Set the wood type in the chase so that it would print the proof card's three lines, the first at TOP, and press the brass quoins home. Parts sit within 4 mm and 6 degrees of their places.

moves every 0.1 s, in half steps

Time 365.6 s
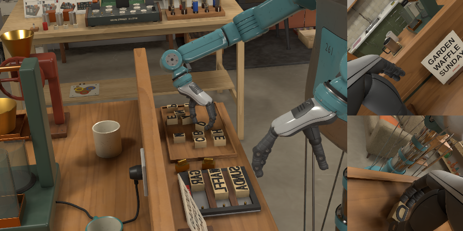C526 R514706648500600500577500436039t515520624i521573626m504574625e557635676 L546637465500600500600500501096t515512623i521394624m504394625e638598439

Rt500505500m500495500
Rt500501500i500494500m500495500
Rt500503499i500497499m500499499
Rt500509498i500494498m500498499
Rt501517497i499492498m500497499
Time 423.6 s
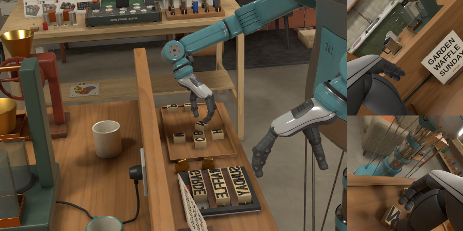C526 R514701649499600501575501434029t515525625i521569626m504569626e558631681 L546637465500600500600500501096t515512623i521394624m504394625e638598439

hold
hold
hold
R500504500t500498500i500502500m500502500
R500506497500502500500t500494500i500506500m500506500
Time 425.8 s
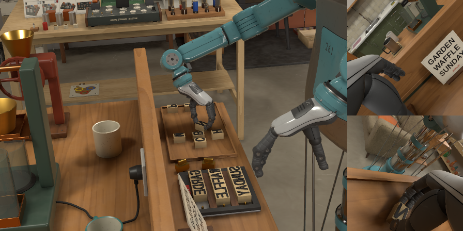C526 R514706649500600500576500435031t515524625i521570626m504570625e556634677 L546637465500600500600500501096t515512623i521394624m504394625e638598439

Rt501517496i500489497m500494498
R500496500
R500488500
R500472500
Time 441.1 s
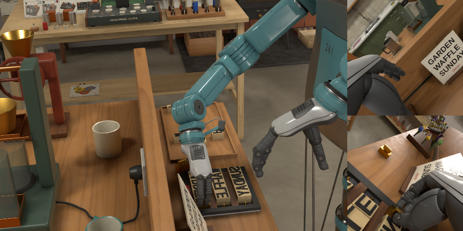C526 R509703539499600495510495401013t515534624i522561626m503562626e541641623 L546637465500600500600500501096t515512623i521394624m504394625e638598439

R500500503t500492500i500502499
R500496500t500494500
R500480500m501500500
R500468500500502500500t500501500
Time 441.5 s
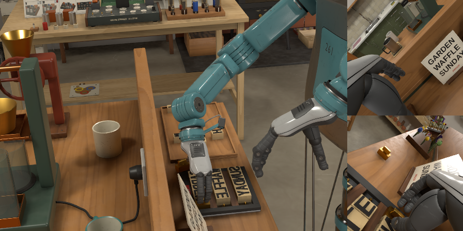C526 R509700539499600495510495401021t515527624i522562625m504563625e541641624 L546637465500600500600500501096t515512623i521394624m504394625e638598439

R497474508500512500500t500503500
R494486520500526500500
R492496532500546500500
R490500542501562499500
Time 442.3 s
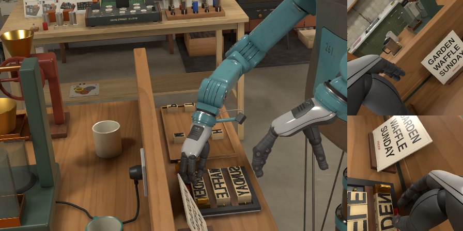C526 R505697554498600498440497420017t515530624i522562625m504563625e548648642 L546637465500600500600500501096t515512623i521394624m504394625e638598439

R486502555501582499500
R486502555501582499500
R486500555501582499500
R486500555501582499500
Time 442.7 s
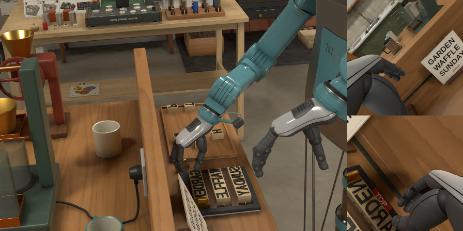C526 R502697567498600499403498475017t515530624i522562625m504563625e557655642 L546637465500600500600500501096t515512623i521394624m504394625e638598439

R486502555501582499500e519516471
R487502556501582499500
R487502556501580499500
R487504553501580499500
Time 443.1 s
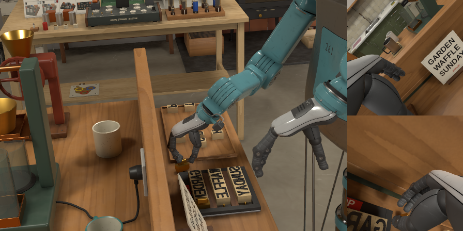C526 R499697579498600499406498534017t515530624i522562625m504563625e561658635 L546637465500600500600500501096t515512623i521394624m504394625e638598439

R487506551500576497500
R489508546500570497500
R493512537501554499500
R495514524501538499500e493496481
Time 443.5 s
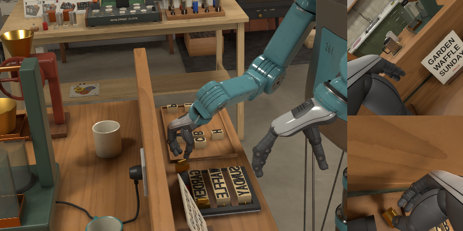C526 R497699588499600500428500570017t515530624i522562625m504563625e561659627 L546637465500600500600500501096t515512623i521394624m504394625e638598439

R498510513501520499500
hold
hold
hold
R499514499t500498500i500502500m500502500
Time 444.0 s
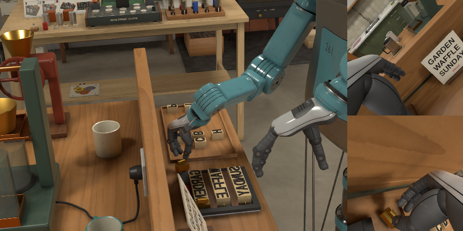C526 R497700590500600500435500576017t515530624i522562625m504563625e561658626 L546637465500600500600500501096t515512623i521394624m504394625e638598439

R497528500499500499500
R499528501
R501518501
R501510501
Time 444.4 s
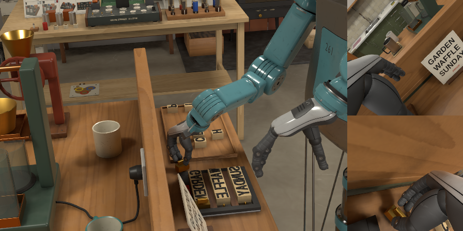C526 R496705590500600500435500576021t515529624i522564625m504565625e561659626 L546637465500600500600500501096t515512623i521394624m504394625e638598439

hold
hold
hold
Rt500505500i500497500m500495500
hold
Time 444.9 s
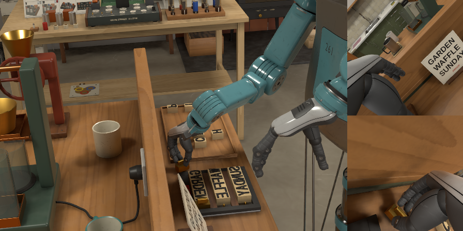C526 R496705590500600500435500576020t515529624i522564625m504564625e562659626 L546637465500600500600500501096t515512623i521394624m504394625e638598439

Ri500497500m500495500
Rt500504500i500497500m500495500
Ri500497500m500495500
Rt500503500i500497500m500495500
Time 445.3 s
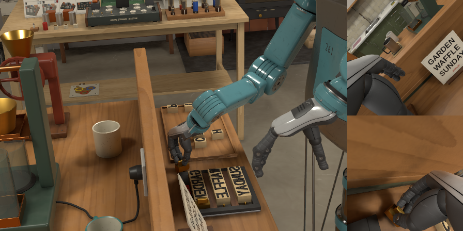C526 R496705590500600500435500576008t515535624i522559625m504556625e562659626 L546637465500600500600500501096t515512623i521394624m504394625e638598439

Rt500504500i500496500m500495500
Rm500499500
Rt500502499i499499500m500499499
Rt501510497i499495498m500496498
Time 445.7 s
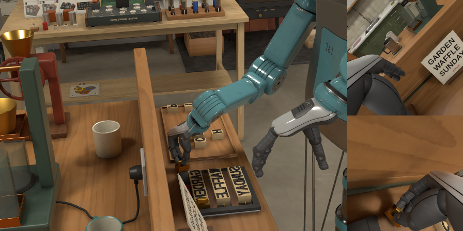C526 R496705590500600500435500576005t515536624i521558625m504555626e561659626 L546637465500600500600500501096t515512623i521394624m504394625e638598439

Rt502516494i499490496m500493497
Rt502518493i499489496m500493497
Rt502518493i499489496m500492497
hold
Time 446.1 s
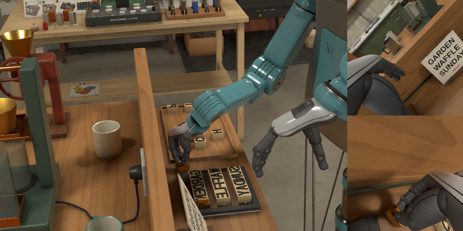C526 R496705590500600500435500576003t516538624i520557625m503554626e562659626 L546637465500600500600500501096t515512623i521394624m504394625e638598439

Rt501518493m501492496
hold
R500496500
R500492500
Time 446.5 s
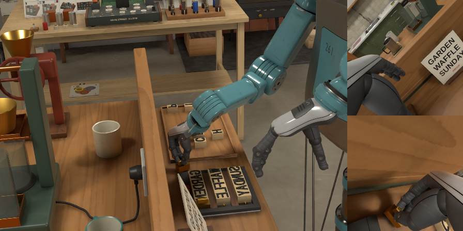C526 R496705590500600500435500576003t515538624i520557625m504554625e562659626 L546637465500600500600500501096t515512623i521394624m504394625e638598439

R499474499
R499448499
R502438496501494499500
R507452490501482499500
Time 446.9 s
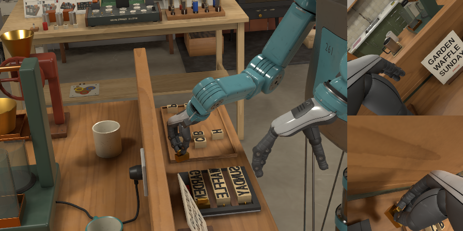C526 R497695589500600500432500574003t515538624i520557625m504554625e560658626 L546637465500600500600500501096t515512623i521394624m504394625e638598439

R512474478501466499500
R518490466501448499500
R522498460501436499500e500500538
R527500453501428499500
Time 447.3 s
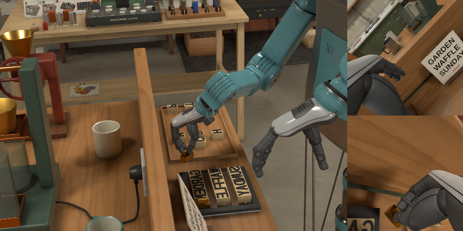C526 R501693582501600502409500541003t515538624i520557625m504554625e560658632 L546637465500600500600500501096t515512623i521394624m504394625e638598439

R525500451501424499500
R527500450500424497500
R527498450500424497500
R525498451500422500500e484484535
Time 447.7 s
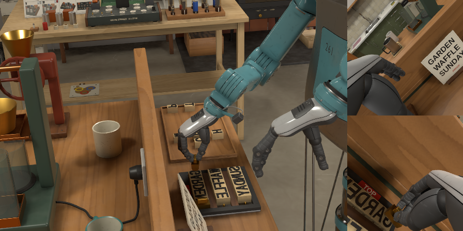C526 R506693571500600503401501486003t515538624i520557625m504554625e559657639 L546637465500600500600500501096t515512623i521394624m504394625e638598439

R525500451500422500500e478480532
R525500451500424500500t500518493e475478523
R527498450500424500500
R525498451501424499500
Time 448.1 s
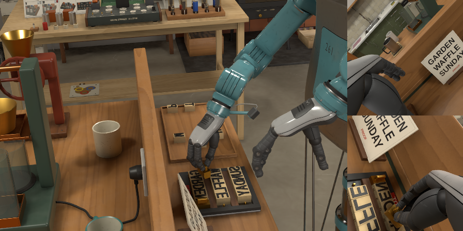C526 R512693561498600504424501435003t515538624i520556625m504554626e554652644 L546637465500600500600500501096t515512623i521394624m504394625e638598439

R525498451501422499500
R525498451500422500500
R525500451500424500500
R525498451500424500500
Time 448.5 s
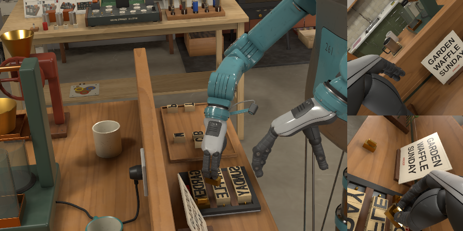C526 R518693550495600504471502404003t515538624i520556625m504554626e547647642 L546637465500600500600500501096t515512623i521394624m504394625e638598439

R524500453497426500500
R522508454497430500500
R519514462500442500500
R516514471500456500500
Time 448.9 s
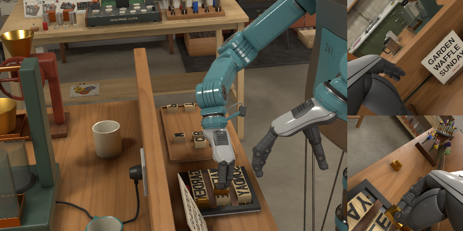C526 R522695541494600500518502402003t515538624i520556625m504554626e541642633 L546637465500600500600500501096t515512623i521394624m504394625e638598439

R510510482499472501500
R503504492499488501500
hold
hold
hold
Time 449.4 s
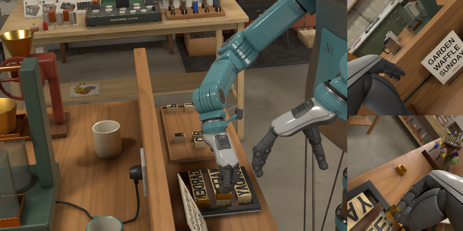C526 R523696540493600499526501404003t515538624i520556625m504554626e541641630 L546637465500600500600500501096t515512623i521394624m504394625e638598439

R503510500494500506500
R506522503488498511500
R506524503
R503520500497500503500
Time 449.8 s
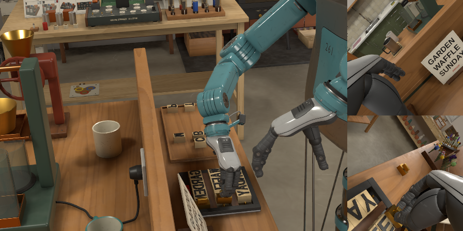C526 R524700540488599494527498404003t515538624i520556625m504554626e543644632 L546637465500600500600500501096t515512623i521394624m504394625e638598439

R501510499
R503504500500500497500
R499504501500500489500
R493506501501500480500
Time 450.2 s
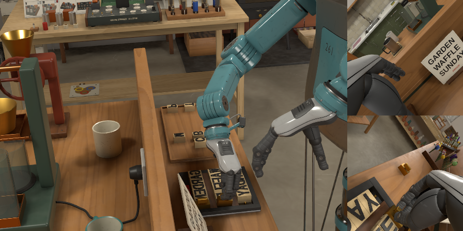C526 R524701540490599494527497404003t515538624i520557625m504554625e543644631 L546637465500600500600500501096t515512623i521394624m504394625e638598439

R492508500502500482500t499517493
R493510498502500490500
hold
R499504501
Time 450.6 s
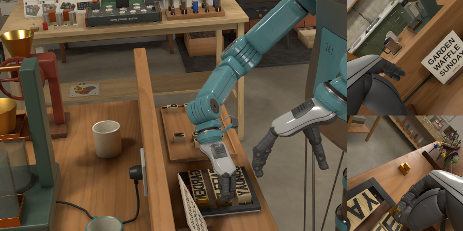C526 R523703540500600495527495404002t515538624i520557625m504554626e543644628 L547637465500600500600500501096t515512623i521394624m504394625e638598439

hold
hold
R500500500
hold
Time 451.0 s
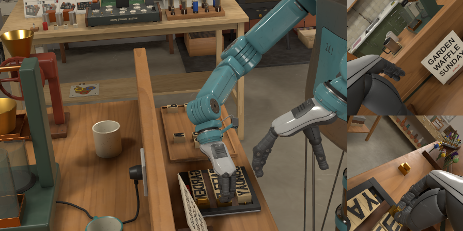C526 R523703540500600495526495404003t515538624i520557625m504554626e543644628 L546637465500600500600500501096t515512623i521394624m504394625e638598439

hold
hold
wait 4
Rt500512496i500492497m500494497
Rt500503499i500498499m500498499
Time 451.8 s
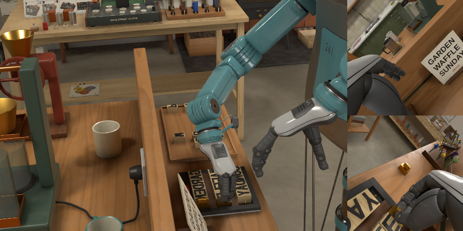C526 R523703540500600495526495404003t515538624i521557625m504554626e543644628 L546637465500600500600500501096t515512623i521394624m504394625e638598439

Rt500499500i500501500m500501500
Rt500499500i500501500m500501500
Rt500498500i500502500m500502500
Rt500498500i500502500m500502500
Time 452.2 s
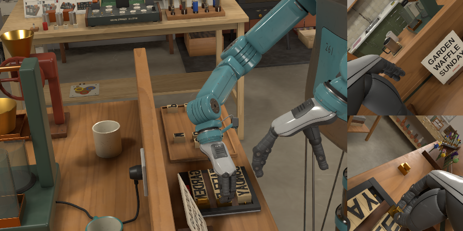C526 R523703540500600495526495404007t515536624i521559625m504557626e543644628 L546637465500600500600500501096t515512623i521394624m504394625e638598439

Rt500494500i500506500m500507500
Rt500492500i500504500m500507499
Rt500492500
Rt500493501
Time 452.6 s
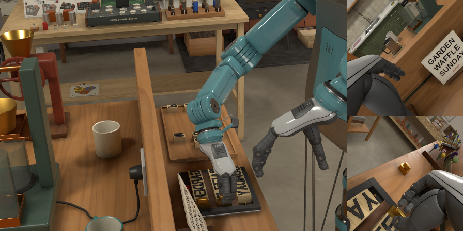C526 R523703540500600495526495404020t515529623i521564625m504563625e543644628 L546637465500600500600500501096t515512623i521394624m504394625e638598439

hold
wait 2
R500500500
R500496500
R500480500t500499501
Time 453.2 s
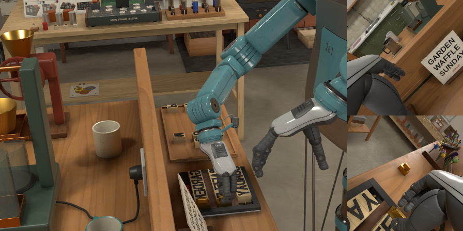C526 R523702540500600495527495404023t515526624i521564625m504564625e543644628 L546637465500600500600500501096t515512623i521394624m504394625e638598439

R502468496t500503500
R510474482500504500500t500504500
R521488461499506499500
R533496439497508497500
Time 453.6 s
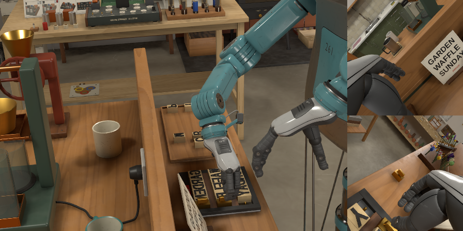C526 R525697536500600494524495403020t515529625i521564625m504564625e542643627 L546637465500600500600500501096t515512623i521394624m504394625e638598439

R542500422497510497500t500501500
R545500416496512498500
R546500415496512498500
R545504416496512498500
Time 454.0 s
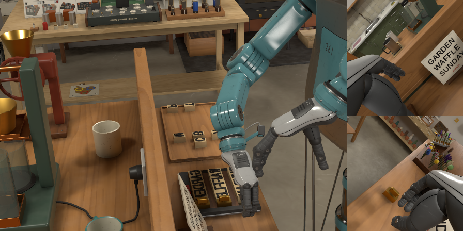C526 R535698516502600492515492402019t515529625i521564625m504564625e546645614 L546637465500600500600500501096t515512623i521394624m504394625e638598439

R543508420497510500500e519494435
R536512436497508500500e510484446
R522510454497506500500e505484462
R512508478e503492480
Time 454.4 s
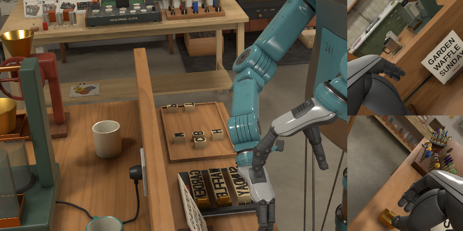C526 R542700504502600490510490401019t515529625i521564625m504564625e549642602 L546637465500600500600500501096t515512623i521394624m504394625e638598439

hold
hold
R500502500
R500514500500502500500e500498500
R500526503500504500500e497496500
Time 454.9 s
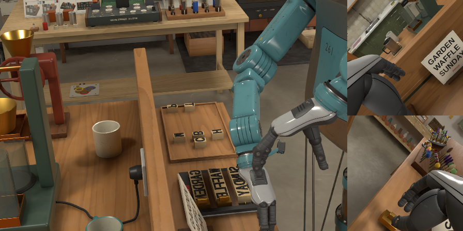C526 R542701503501599490509490401019t515529625i521564625m504564625e549642601 L546637465500600500600500501096t515512623i521394624m504394625e638598439

R499526501e497496500
R499520501e499498499
Re499498499
hold
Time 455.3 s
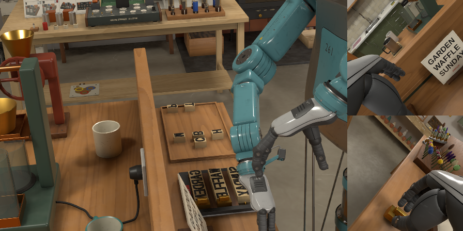C526 R542705504501599490508490401019t515529625i521564625m504564625e549641600 L546637465500600500600500501096t515512623i521394624m504394625e638598439

R500500500
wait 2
Rt500506500i501495500m500496500
hold
Rt500506500i500495500m500496500
